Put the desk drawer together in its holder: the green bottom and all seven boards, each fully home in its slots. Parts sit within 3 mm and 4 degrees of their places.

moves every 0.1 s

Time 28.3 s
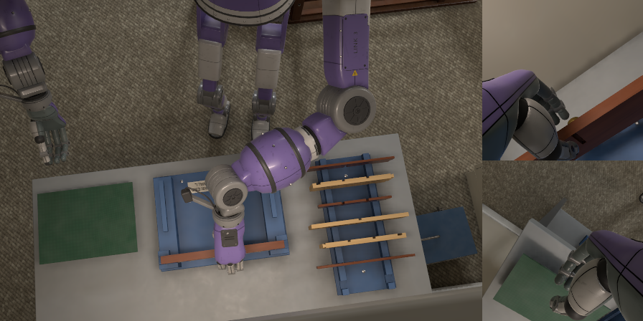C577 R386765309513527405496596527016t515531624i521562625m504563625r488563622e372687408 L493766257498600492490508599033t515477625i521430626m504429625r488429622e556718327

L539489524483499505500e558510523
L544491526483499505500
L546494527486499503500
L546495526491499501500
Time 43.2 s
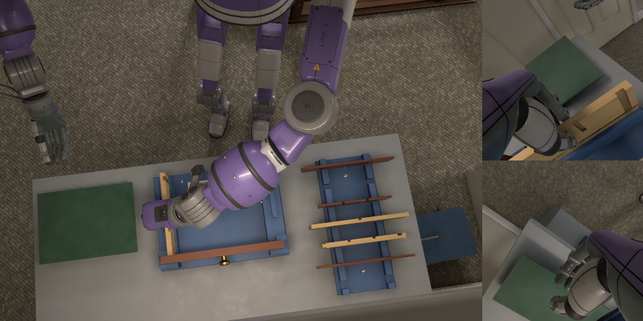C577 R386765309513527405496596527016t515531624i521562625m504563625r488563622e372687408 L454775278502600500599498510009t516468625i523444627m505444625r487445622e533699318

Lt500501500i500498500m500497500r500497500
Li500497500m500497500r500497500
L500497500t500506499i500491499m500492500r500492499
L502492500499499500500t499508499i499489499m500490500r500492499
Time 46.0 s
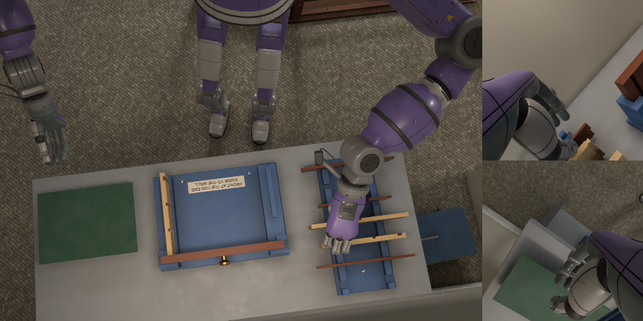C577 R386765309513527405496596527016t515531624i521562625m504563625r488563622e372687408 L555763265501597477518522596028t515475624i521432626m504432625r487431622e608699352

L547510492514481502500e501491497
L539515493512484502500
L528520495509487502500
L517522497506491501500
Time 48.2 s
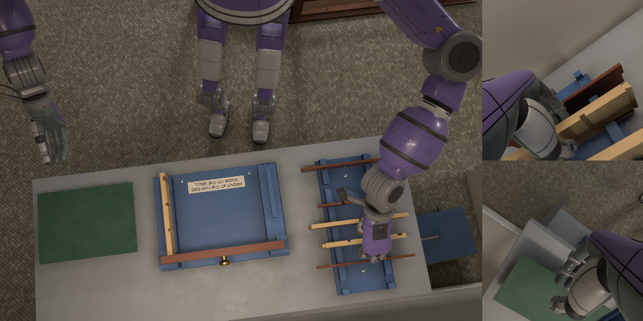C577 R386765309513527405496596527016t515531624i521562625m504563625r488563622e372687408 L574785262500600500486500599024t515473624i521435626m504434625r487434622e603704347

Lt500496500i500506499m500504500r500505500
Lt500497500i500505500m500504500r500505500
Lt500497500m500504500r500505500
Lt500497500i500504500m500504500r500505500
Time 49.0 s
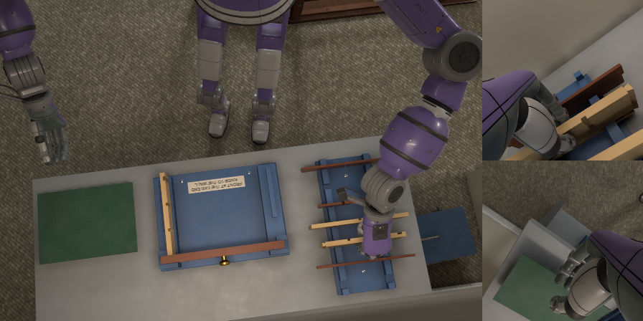C577 R386765309513527405496596527016t515531624i521562625m504563625r488563622e372687408 L574784262500600499486501599010t515469625i521444626m504444625r487445622e603704347

Lt500491497i499506498m501501499r500502499
Lt502476493i499514496m501503498r501503499
Lt503467486i499519492m501507495r501504499
Lt504466485i499520491m500509495r501505498
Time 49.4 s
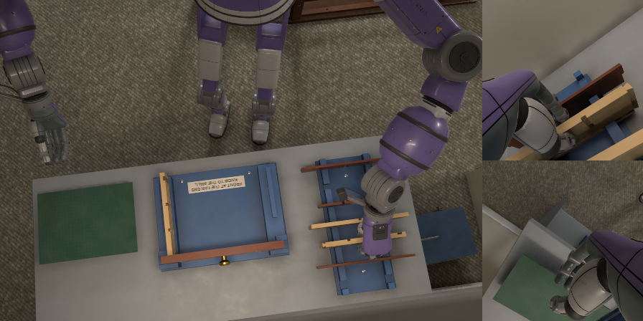C577 R386765309513527405496596527016t515531624i521562625m504563625r488563622e372687408 L575784262500600499486501599007t516467624i523445626m504445625r488445622e603704347

Li497521490m500510495
hold
Lr501506498
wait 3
Lt506467485m501509496
hold
hold
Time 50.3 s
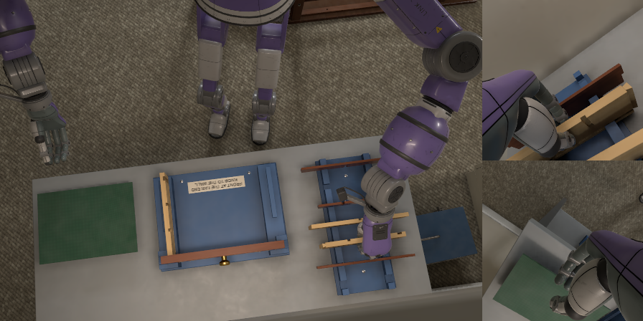C577 R386765309513527405496596527016t515531624i521562625m504563625r488563622e372687408 L574784262500600499487501599006t515466624i520445626m503445625r488445622e603704347

hold
Lt505467485
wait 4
L501498501
L501493501
L500484500
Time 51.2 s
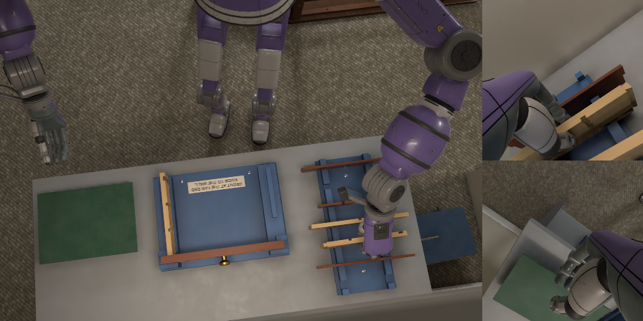C577 R386765309513527405496596527016t515531624i521562625m504563625r488563622e372687408 L575783263500600500487500599006t515466624i520445626m503445625r488445622e604703348

L499476500
L500467500e508483502
L499459499
L500456499r500502499
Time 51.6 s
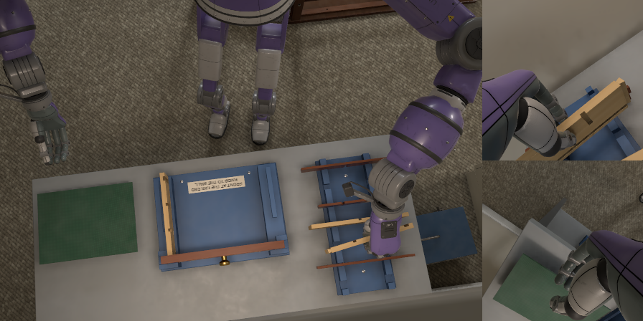C577 R386765309513527405496596527016t515531624i521562625m504563625r488563622e372687408 L575767262500600499486501599006t517466624i520445626m504446625r488448621e607697349

L500458500t502467485
L500466500t501467485
L500478500t500467485
L500489500
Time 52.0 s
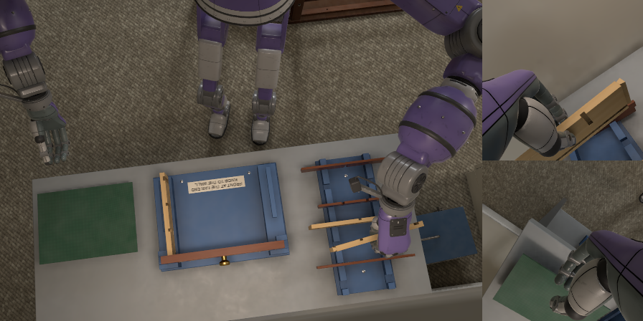C577 R386765309513527405496596527016t515531624i521562625m504563625r488563622e372687408 L575754263500600499486501599006t516466624i520445626m503446625r488448621e609692351

hold
hold
hold
L497501501499497500500
L493501503497494499500
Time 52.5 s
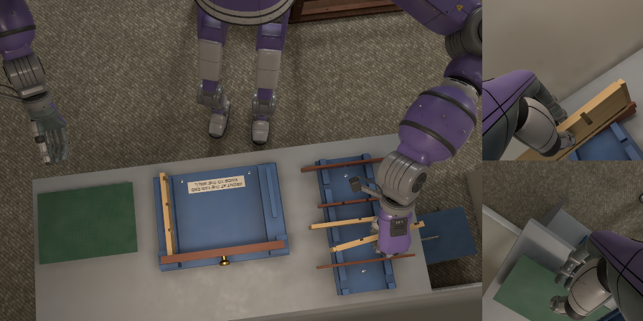C577 R386765309513527405496596527016t515531624i521562625m504563625r488563622e372687408 L574754263500600499485501599006t516466624i520445626m503446625r488448621e609692351

L487501507493489498500
L481501510491485497500
L475501512489481497500
L470500512489478497500e482516482
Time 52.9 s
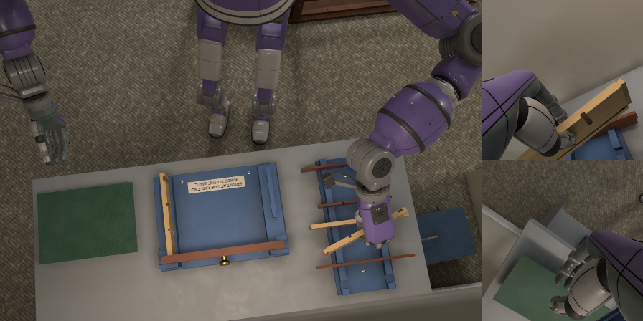C577 R386765309513527405496596527016t515531624i521562625m504563625r488563622e372687408 L568754266504599489468512594006t516466624i520445626m503446625r488448621e607696349

L467500513492476498500e474518475
L466498513496476500500e468519473
L463498515500476503500e463519472
L464498515504476505500
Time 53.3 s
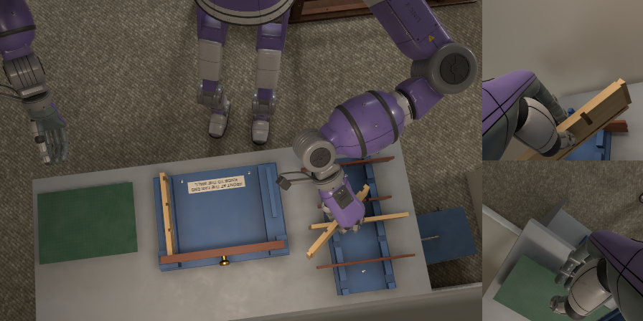C577 R386765309513527405496596527016t515531624i521562625m504563625r488563622e372687408 L552754272510598482434520572006t516466624i520445626m503446625r488448621e594704338

L464500515507477508500
L465502514508478511500e464512482
L465504514508477512500e469500481
L467504513506477512500e474488481
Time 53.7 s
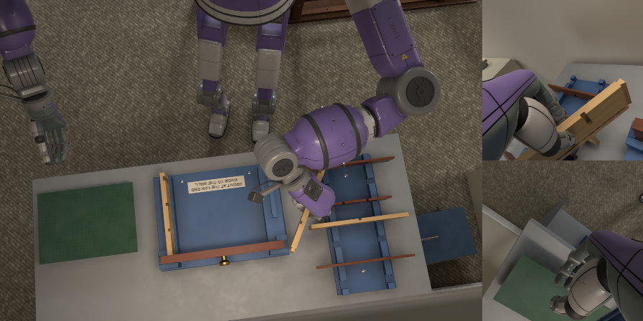C577 R386765309513527405496596527016t515531624i521562625m504563625r488563622e372687408 L536755279499600494411502545006t516466624i520445626m503446625r488448621e579708329

L468505514504477511500e477487483
L470506514503477510500e479492488
L475506512502480508500e482498492
L480503508501483507500e486499495
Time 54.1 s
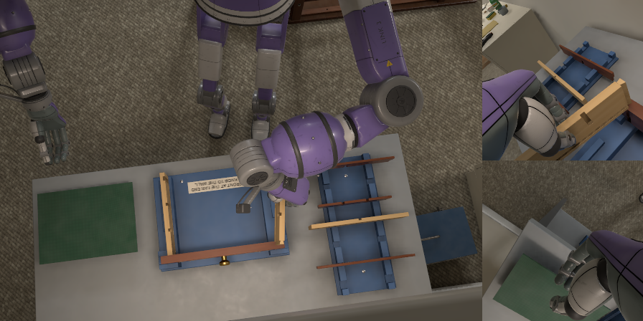C577 R386765309513527405496596527016t515531624i521562625m504563625r488563622e372687408 L523757284486599495402487513006t516466624i520445626m503446625r488448621e570704324

L488503505501488504500e491500497
L494501503500493502500e495499498
L498500502500497501500
hold
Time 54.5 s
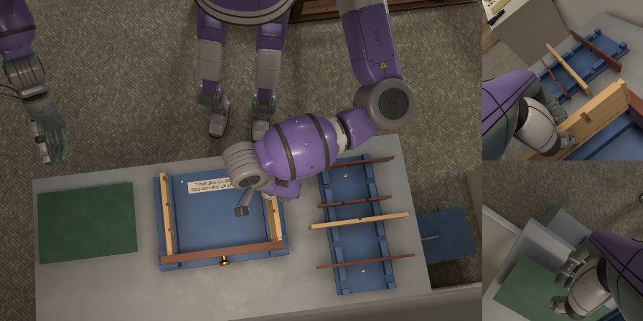C577 R386765309513527405496596527016t515531624i521562625m504563625r488563622e372687408 L519758286483598493402483501006t516466624i520445626m503446625r488448621e568704323

L500500500
hold
hold
L500503498
L500505497e499496498
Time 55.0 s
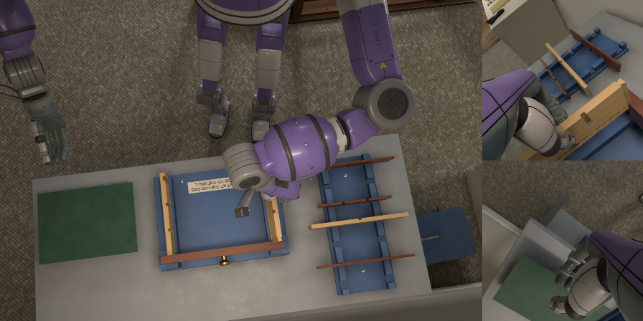C577 R386765309513527405496596527016t515531624i521562625m504563625r488563622e372687408 L519759285483598494402483501006t516466624i520445626m503446625r488448621e567705323

L501504497e499493497
L501501497e500493497
L501500498
hold
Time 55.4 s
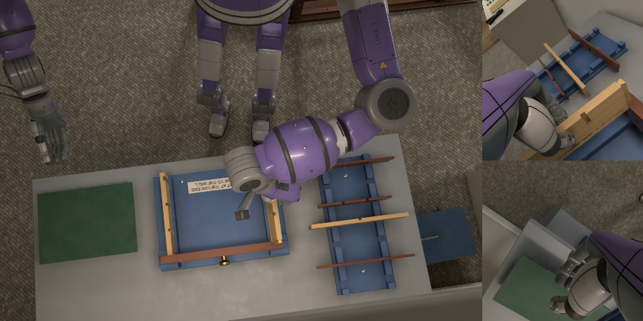C577 R386765309513527405496596527016t515531624i521562625m504563625r488563622e372687408 L519760284483598494402483501006t516466624i520445626m503446625r488448621e567702322

L500500499
L500501500
L500502500
L501501500
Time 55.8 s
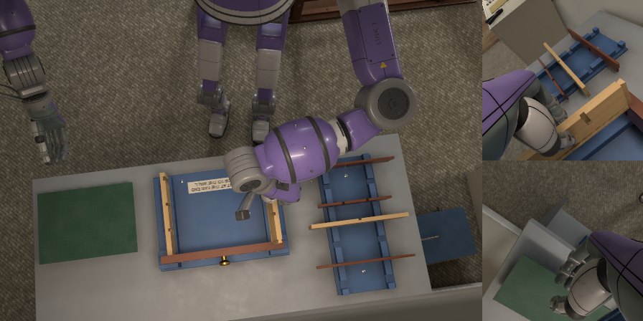C577 R386765309513527405496596527016t515531624i521562625m504563625r488563622e372687408 L519760284483598494402483501006t516466624i520445626m503446625r488447621e567702322

L501501500500500499500
L501501500500500498500
L499501500501500496500
L498500499501500493500e487494494
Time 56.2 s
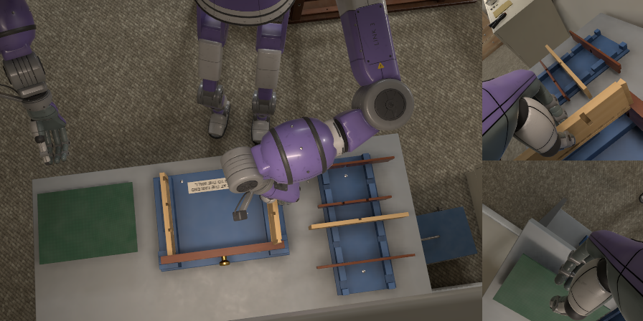C577 R386765309513527405496596527016t515531624i521562625m504563625r488563622e372687408 L519760285487599494401487501006t516466624i520445626m503446625r488447621e566703321

L496501499501500492500
L494501498501500492500e480495494
L495502499501500493500e481495495
L497502499501499494500e486495496
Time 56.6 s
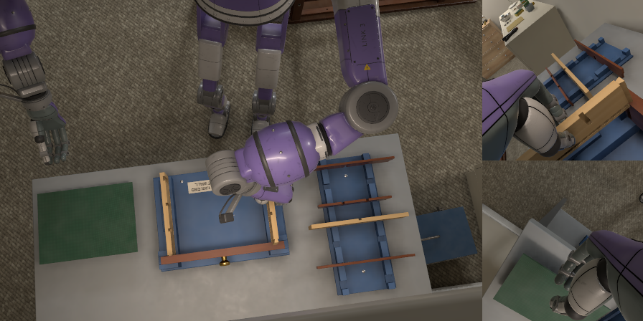C577 R386765309513527405496596527016t515531624i521562625m504563625r488563622e372687408 L518761284498600496400498501006t515466624i520445626m503446625r488447621e558700319

hold
L499501499
hold
hold
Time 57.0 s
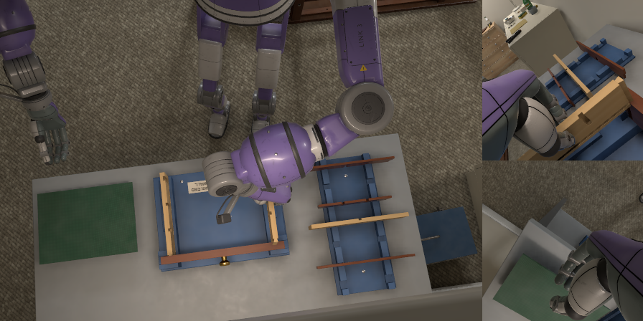C577 R386765309513527405496596527016t515531624i521562625m504563625r488563622e372687408 L518761284500600496400500500006t515466624i520445626m503446625r488447621e557700318

L501499499501500503500
L502497499502500505500e510492500
L504495500503500508500e514486499
L504493502504499510500e518485500
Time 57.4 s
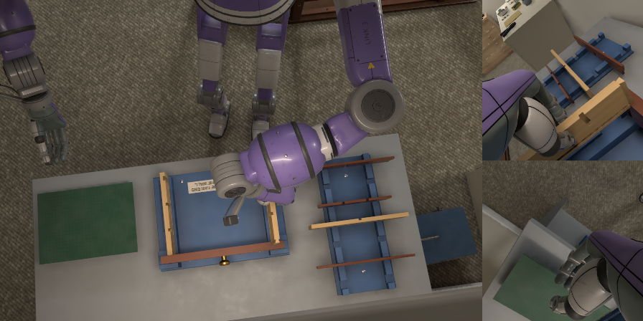C577 R386765309513527405496596527016t515531624i521562625m504563625r488563622e372687408 L518760284491600499400491499006t515466624i520445626m503446625r488447621e560696318

L504494502504499509500e516488501
L503495501503500507500e511491501
hold
hold
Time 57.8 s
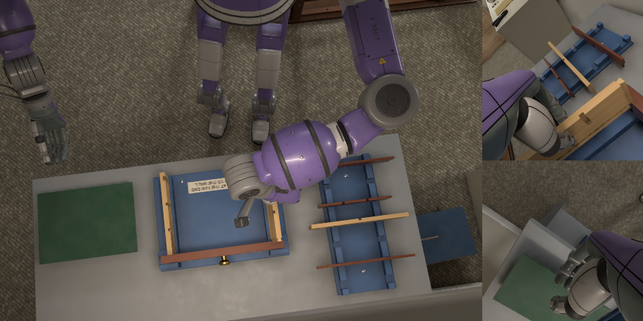C577 R386765309513527405496596527016t515531624i521562625m504563625r488563622e372687408 L519758285483599502401483499006t515466624i520445626m503446625r488447621e565693319

hold
hold
L500499502498499500500
L500499503496499500500
L500502501497499499500
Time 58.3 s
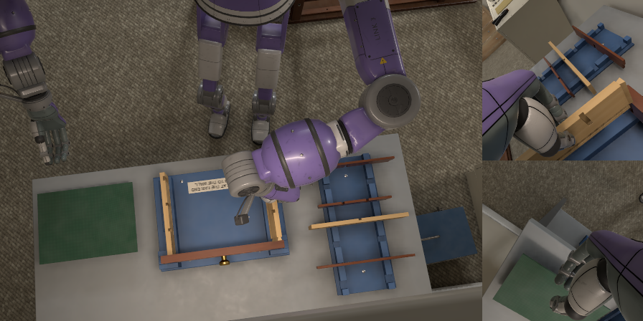C577 R386765309513527405496596527016t515531624i521562625m504563625r488563622e372687408 L519758286483599499401483498006t515466624i520445626m503446625r488447621e566693319

L500505498
L500504496
L501501496
L501500498
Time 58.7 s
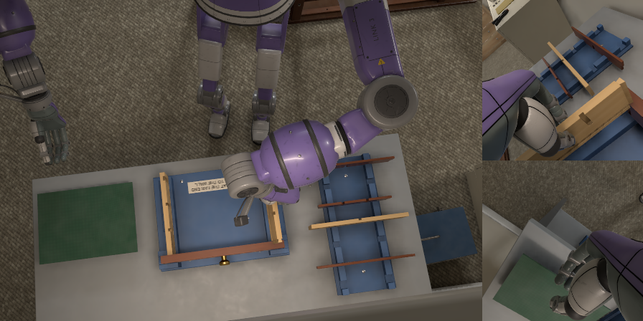C577 R386765309513527405496596527016t515531624i521562625m504563625r488563622e372687408 L519759284484599499401484498006t515466624i520445626m503446625r488447621e565693319

hold
L500501500
L500502500
L501502500
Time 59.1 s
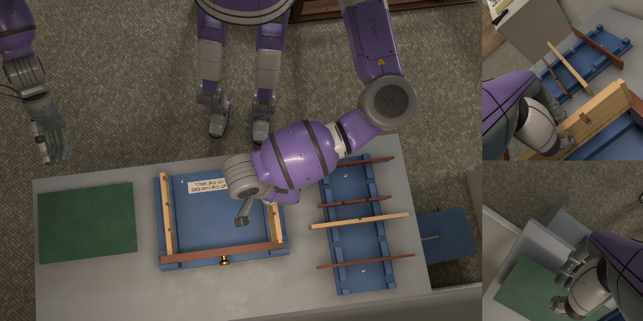C577 R386765309513527405496596527016t515531624i521562625m504563625r488563622e372687408 L519760284484599499401484498006t515466624i520445626m503446625r488447621e565694319

hold
L501500500
L501500500500500498500
L499501500500500495500
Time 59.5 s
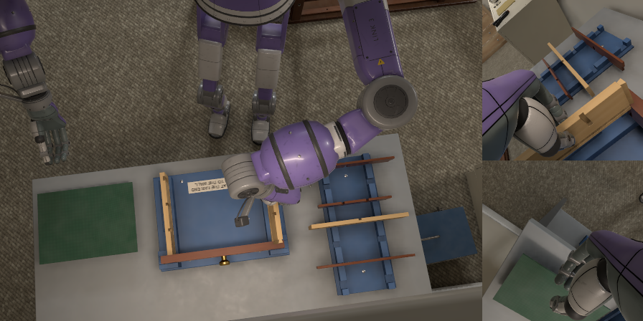C577 R386765309513527405496596527016t515531624i521562625m504563625r488563622e372687408 L520760284486599499401486498006t515466624i520445626m503445625r488447621e565694319

L497500500501500494500
L495501500501500493500e482497495
L494501499501500492500e478495494
L495501499501500492500e481496496
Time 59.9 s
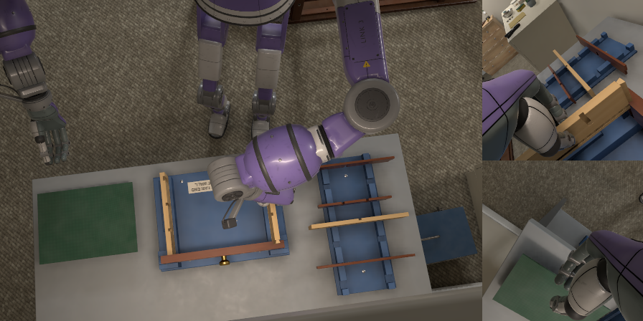C577 R386765309513528405496596527016t515531624i521562625m504563625r488563622e372687408 L518761284497600500400497498006t515466624i520445626m503446625r488447621e558693317

L497501499501500495500e486496497
L499501500500500497500
hold
L500500500
hold
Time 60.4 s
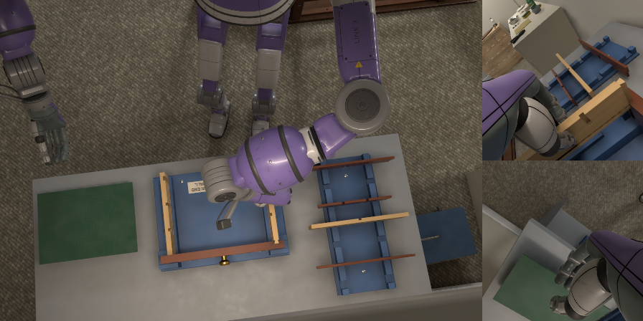C577 R386765309513527405496596527016t515531624i521562625m504563625r488563622e372687408 L518761284501600501400501498006t515466624i520445626m503446625r488447621e554692316

hold
L500502500
L500505500e498497499
L500509500e495495499
L500512500e495500500
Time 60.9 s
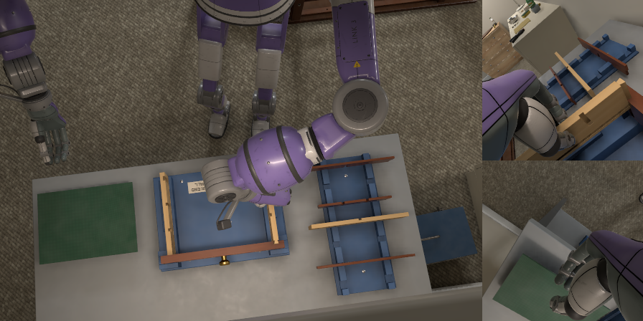C577 R386765309513527405496596527016t515531624i521562625m504563625r488563622e372687408 L518764284501600501400501498006t515466624i520445626m503446625r488447621e553691316

L500515500e496506501
L500517501
L500515500
L500514500
